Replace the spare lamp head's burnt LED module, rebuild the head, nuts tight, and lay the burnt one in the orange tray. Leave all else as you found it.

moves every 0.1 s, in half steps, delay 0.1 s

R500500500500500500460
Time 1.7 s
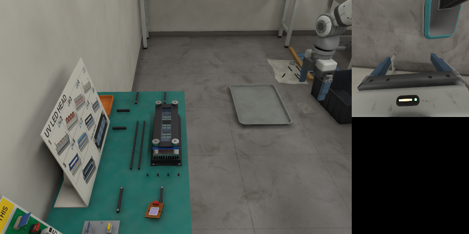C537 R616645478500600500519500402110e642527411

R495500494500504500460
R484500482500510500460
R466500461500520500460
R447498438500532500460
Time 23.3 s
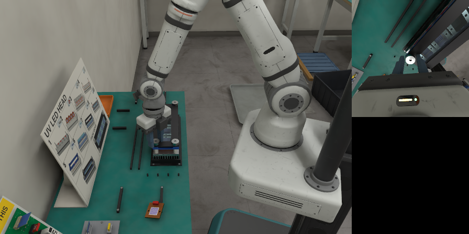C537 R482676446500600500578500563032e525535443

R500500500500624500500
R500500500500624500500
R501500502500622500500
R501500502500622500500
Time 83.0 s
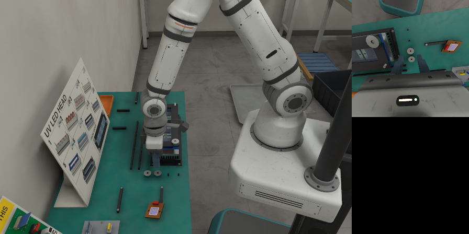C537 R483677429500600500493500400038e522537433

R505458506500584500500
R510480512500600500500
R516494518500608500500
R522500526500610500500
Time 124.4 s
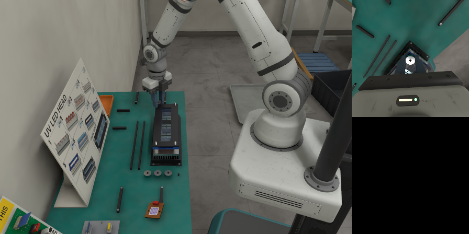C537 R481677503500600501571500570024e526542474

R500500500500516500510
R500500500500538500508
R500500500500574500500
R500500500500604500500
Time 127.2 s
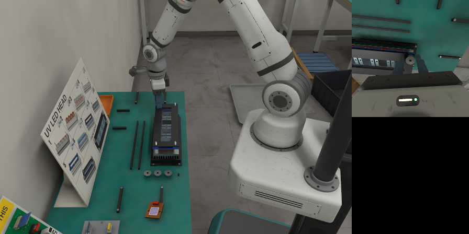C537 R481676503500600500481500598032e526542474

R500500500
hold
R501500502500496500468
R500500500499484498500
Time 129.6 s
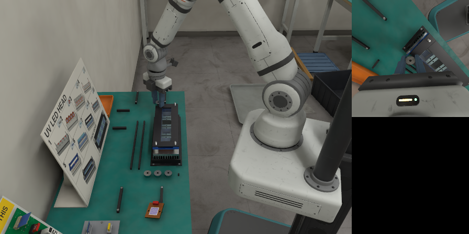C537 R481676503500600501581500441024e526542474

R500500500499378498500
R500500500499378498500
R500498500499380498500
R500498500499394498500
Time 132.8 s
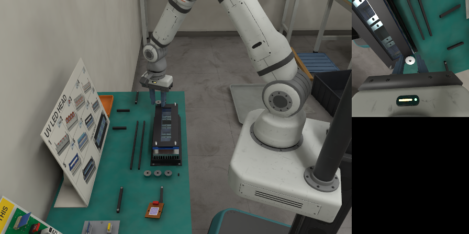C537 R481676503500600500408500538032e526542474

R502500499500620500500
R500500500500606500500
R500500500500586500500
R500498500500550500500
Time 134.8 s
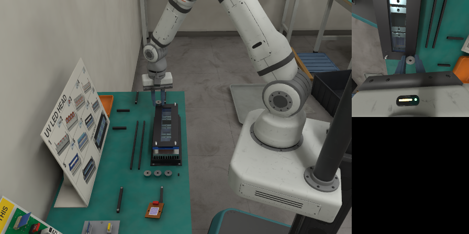C537 R481676503500600501401500485023e526542474

R500498500499376498500
R500498500499378498500
R500498500499378498500
R500498500499378498500
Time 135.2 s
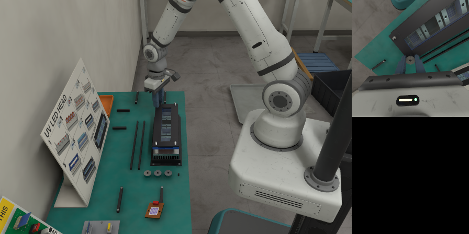C537 R481676503500600501460501408023e526542474

R500500500499378498500
R500498500500376500500
R500498500500376500500
R500498500499378498500
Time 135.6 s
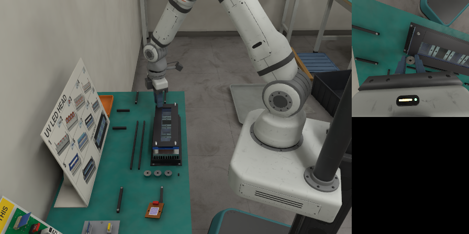C537 R481676503500600501547501412023e526542474

R500498500499378498500
R500498500499376498500
R500500500499376498500
R500500500499378498500
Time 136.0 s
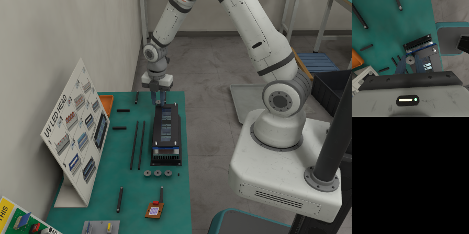C537 R481676503500600501596500471023e526542474

R500500500499380498500
R500500500499394498500
R500498500500414500500
R500500500500450500500
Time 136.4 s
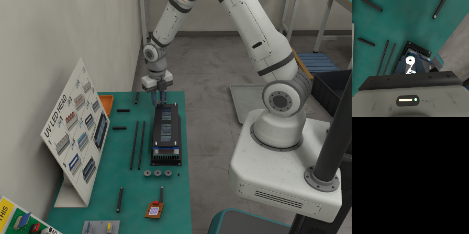C537 R481676503500600500585500553023e526542474

R500500500500482500500
hold
hold
R500500500500516500510
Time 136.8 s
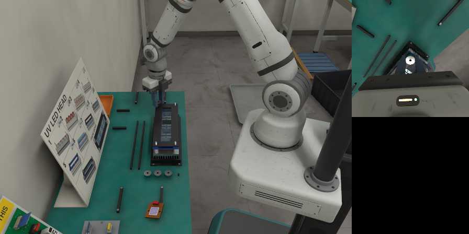C537 R481676503500600500571500570023e526542474

R500500500500538500509
R500500500500574500500
R500498500500604500500
R500498500500620500500
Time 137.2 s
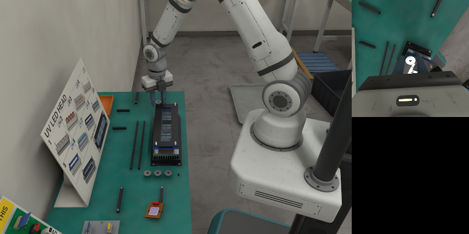C537 R481676503500600500592500538032e526542474

R500500500500622500500
R502500499500622500500
R500500500500622500500
R500500500500624500500
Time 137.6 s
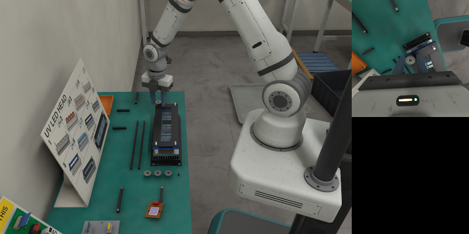C537 R481676503500600500588500452032e526542474

R500500500500624500500
R500500500500622500500
R500498500500622500500
R500498500500622500500
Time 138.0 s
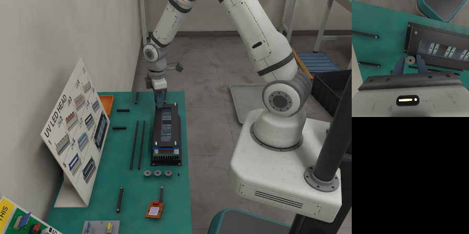C537 R481676503500600500517500401032e526542474

R500500500500622500500
R502500499500624500500
R502500499500624500500
R500500500500622500500
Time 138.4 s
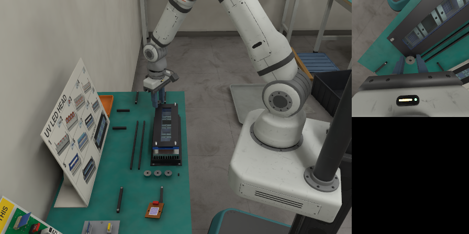C537 R481676503500600500442500418032e526542474

R500500500500622500500
R500500500500622500500
R500498500500622500500
R500498500500624500500
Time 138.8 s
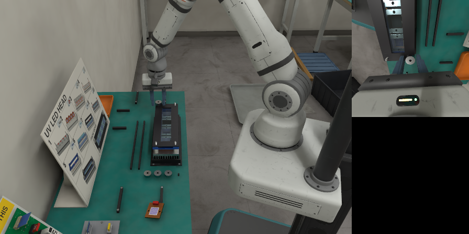C537 R481676503500600500400500494032e526542474

R500500500500624500500
R500500500500622500500
R500500500500620500500
R500500500502606499500
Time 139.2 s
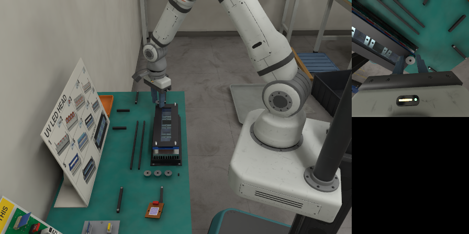C537 R481676503500600500433500574032e526542474

R500500500502586499500
R500500500501550502500
hold
R503498500500502500500
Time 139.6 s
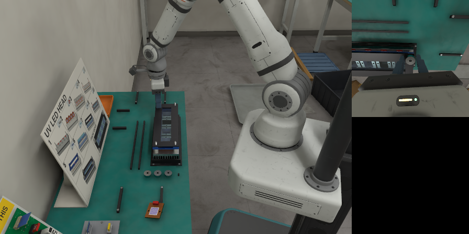C537 R481676503500600500489500599032e526542474

hold
R500500500
R500500500500498500468
R500500500500484500500
R500500500500462500500
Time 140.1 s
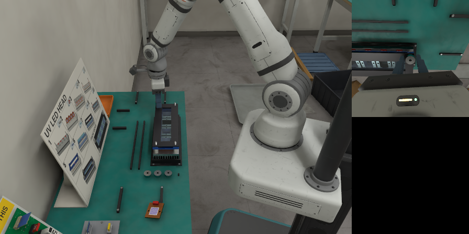C537 R481676503500600500488500599032e526542474

R500500500500426500500
R500500500500396500500
R500498500500382500500
R500498500500378500500
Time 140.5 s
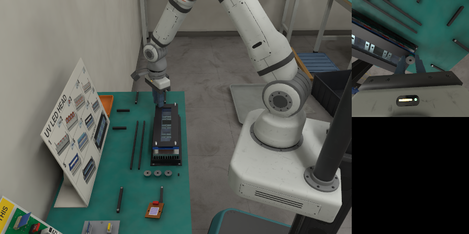C537 R481676503500600501443500582024e526542474

R500500500499376498500
R500500500499376498500
R500500500500378500500
R500500500499378498500
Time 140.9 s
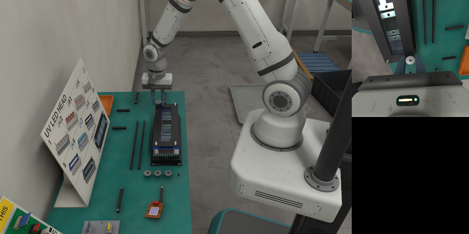C537 R481676503500600501400500507024e526542474

R500498500499378498500
R500498500500378500500
R500498500500376500500
R500498500500376500500
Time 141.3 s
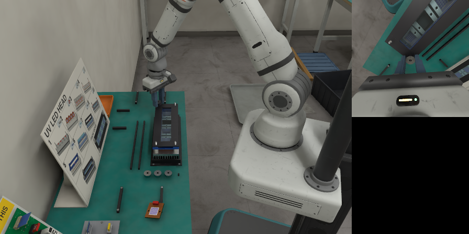C537 R481676503500600500441500419024e526542474

R500498500500378500500
R500500500500378500500
R500500500500376500500
R500498500499376498500
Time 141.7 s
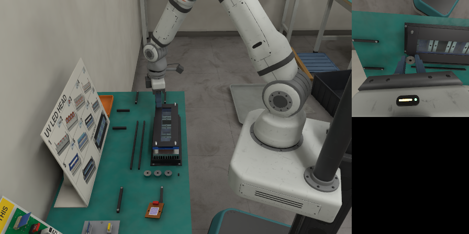C537 R481676503500600500526501403024e526542474

R500498500499378498500
R500498500500378500500
R500500500500378500500
R500500500500378500500
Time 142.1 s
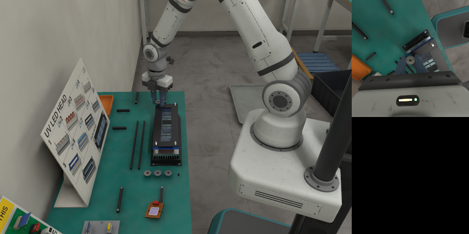C537 R481676503500600500592500460024e526542474

R500500500500376500500
R500500500499380498500
R500500500499394498500
R500500500500414500500
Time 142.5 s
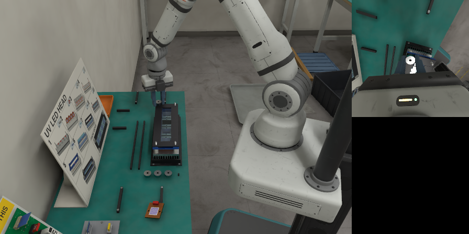C537 R481676503500600500589500545024e526542474

R500500500500448500500
hold
hold
hold
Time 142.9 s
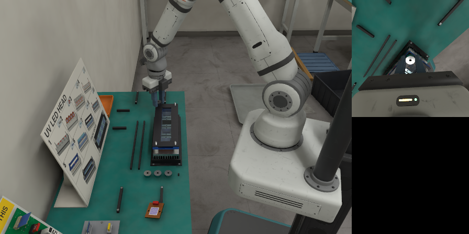C537 R481676503500600500571500570024e526542474

R500500500500518500510
R500500500500540500508
R500500500500574500500
R500500500500604500500
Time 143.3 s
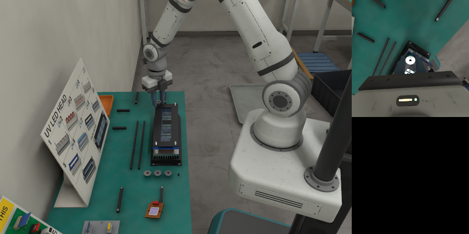C537 R481676503500600500584500555030e526542474

R500498500500618500500
R500498500502622499500
R500500500502622499500
R500500500500622500500
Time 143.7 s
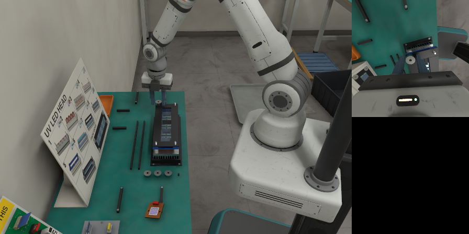C537 R481676503500600500596500472032e526542474

R500500500501624502500
R500500500500624500500
R502500499500622500500
R500500500500622500500
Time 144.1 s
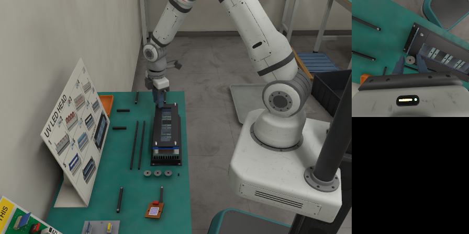C537 R481676503500600500538500408032e526542474

R500498500500622500500
R500498500500622500500
R500500500500624500500
R500500500500624500500
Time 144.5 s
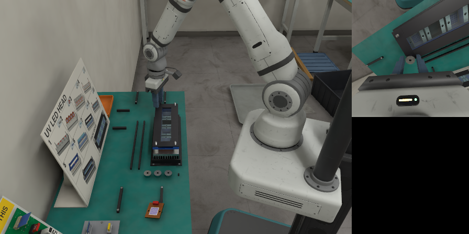C537 R481676503500600500462500407032e526542474

R500500500500622500500
R500500500500622500500
R500500500500622500500
R500500500500622500500
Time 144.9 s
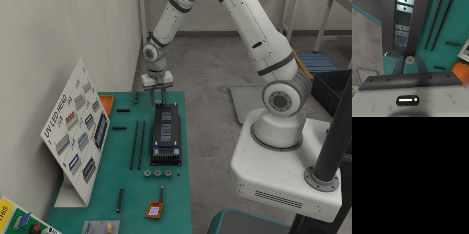C537 R481676503500600500401500483032e526542474

R502500499500622500500
R502498499502624499500
R500498500502624499500
R500500500501620502500
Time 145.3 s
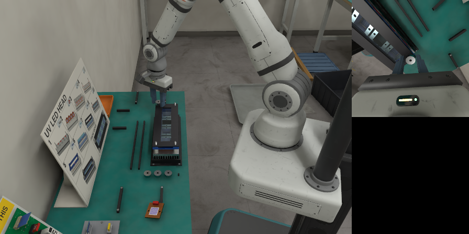C537 R481676503500600500425500567032e526542474

R501500502501606502500
R501500502500586500500
R500500500500550500500
R500500500500518500500
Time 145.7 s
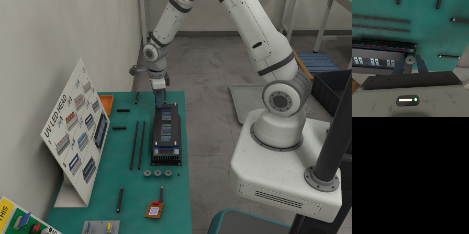C537 R481676503500600500486500599032e526542474

hold
hold
R500500500500482500468
R500500500500460500500
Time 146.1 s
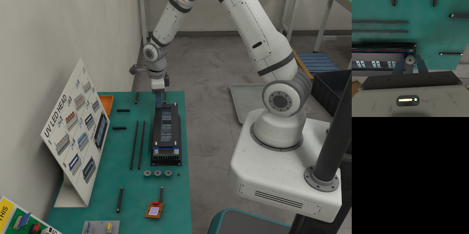C537 R481676503500600500488500599032e526542474

R500500500500426500500
R500498500500396500500
R500498500500382500500
R500498500500378500500
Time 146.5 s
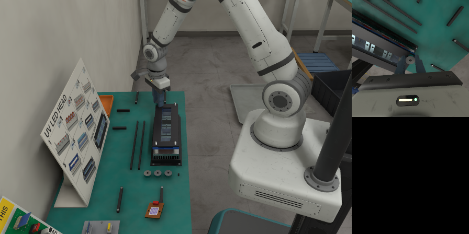C537 R481676503500600501434500575024e526542474

R500498500499376498500
R500498500499376498500
R500498500500378500500
R500498500500378500500
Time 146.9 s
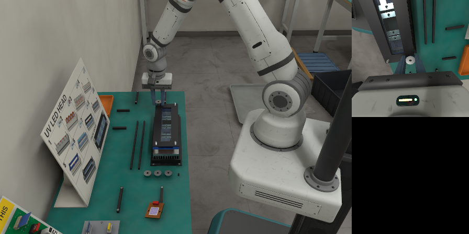C537 R481676503500600501400500496024e526542474

R500498500499378498500
R500500500499378498500
R500500500499376498500
R500500500500376500500
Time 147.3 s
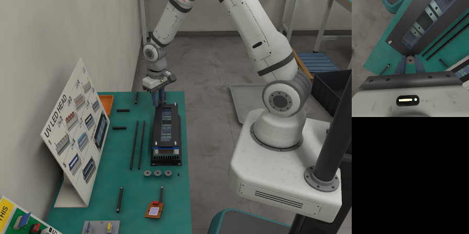C537 R481676503500600500441500419023e526542474

R500500500500378500500
R500500500499378498500
R500500500500376500500
R500500500500376500500
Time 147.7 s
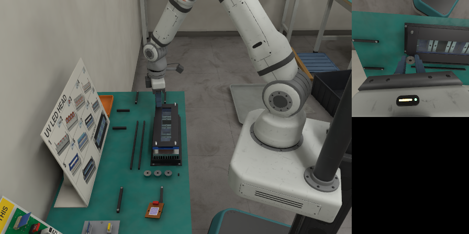C537 R481676503500600500526500403023e526542474

R500500500500378500500
R500498500500378500500
R500498500500378500500
R500498500500376500500
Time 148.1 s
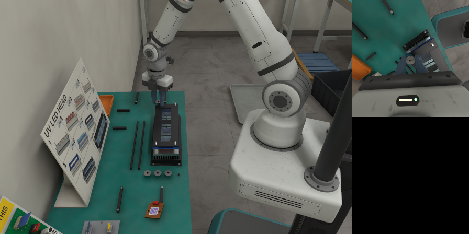C537 R481676503500600500587500450023e526542474

R500496500499376498500
R500496500499380498500
R500498500500394500500
R500498500500414500500
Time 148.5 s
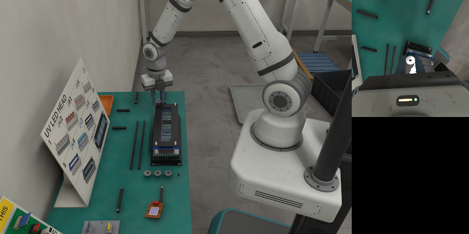C537 R481675503500600500593500536023e526542474

R502498499500450500500
R500498500
hold
hold
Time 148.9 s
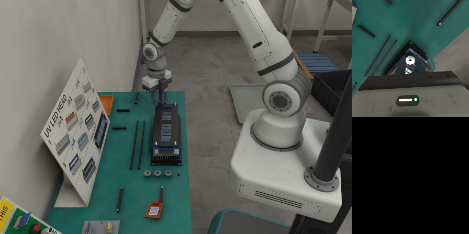C537 R481675503500600500571500570023e527541473

R500490500500500500500
R502480496
R505472485500508500500
R508474467500518500500
R516484436500534500500
